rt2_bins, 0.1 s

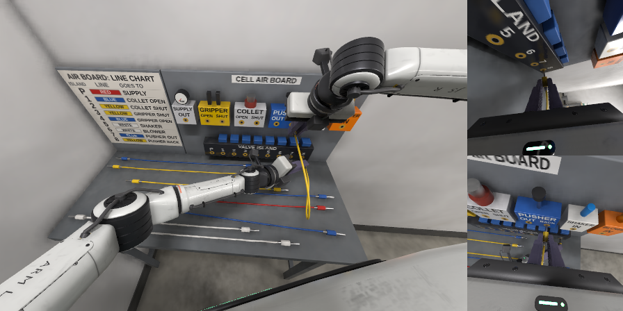R 482 -290 227, 50 -16 -85, -30 -95 0, 13. L 460 -359 67, 27 -92 -29, -10 -33 94, 13. Base. Head -13 47. Camera 147 -18 532, 66 -16 -73, -23 -97 0

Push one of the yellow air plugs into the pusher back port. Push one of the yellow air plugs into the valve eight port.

0 129 128 128 128 128 128 255 129 128 128 128 128 128 254 128 128 128 128 128
